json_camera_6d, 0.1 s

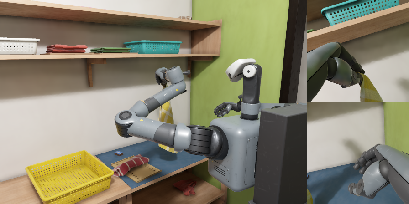R 423 77 1435, -77 63 8, -21 -36 91, 34, tips 17 21 123, 26 72 124, 6 72 124, -15 72 121. L 59 -123 1287, -4 50 86, 51 76 -41, 0, tips 16 -38 124, 24 -51 125, 6 -50 125, -13 -47 121. Base. Camera 663, -2 -98 -20
{"right": {"position": [0.423, 0.077, 1.435], "rotation": [-0.601, -0.687, -0.408, -0.206, -0.361, 0.910], "gripper": 0.034, "thumb": [0.017, 0.021, 0.123], "index": [0.026, 0.072, 0.124], "middle": [0.006, 0.072, 0.124], "ring": [-0.015, 0.072, 0.121]}, "left": {"position": [0.059, -0.123, 1.287], "rotation": [0.861, -0.419, 0.288, 0.507, 0.756, -0.414], "gripper": 0.000, "thumb": [0.016, -0.038, 0.124], "index": [0.024, -0.051, 0.125], "middle": [0.006, -0.050, 0.125], "ring": [-0.013, -0.047, 0.121]}, "base": [0.000, 0.000, 0.000]}

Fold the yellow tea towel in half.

{"right": {"position": [0.423, 0.077, 1.435], "rotation": [-0.602, -0.687, -0.407, -0.204, -0.360, 0.910], "gripper": 0.034, "thumb": [0.017, 0.021, 0.123], "index": [0.026, 0.073, 0.124], "middle": [0.006, 0.072, 0.124], "ring": [-0.015, 0.072, 0.121]}, "left": {"position": [0.060, -0.123, 1.286], "rotation": [0.854, -0.414, 0.316, 0.518, 0.739, -0.431], "gripper": 0.000, "thumb": [0.019, -0.059, 0.117], "index": [0.023, -0.039, 0.120], "middle": [0.006, -0.043, 0.122], "ring": [-0.013, -0.047, 0.121]}, "base": [0.000, 0.000, 0.000]}
